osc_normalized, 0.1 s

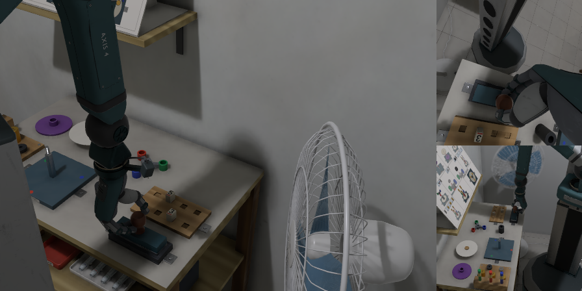R 115 -362 79, -2 -60 -80, 3 80 -60, 27, tips 15 25 124, 24 68 125, 6 66 125. Camera -525 -35 785, 62 -52 -59, -62 -79 4

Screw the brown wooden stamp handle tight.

[0.000, -0.005, -0.002, 0.001, 0.001, -0.181, 0.75, 0.000, 0.000, 0.000, 0.000, 0.000, 0.000, 0.000, 0.000, 0.000]
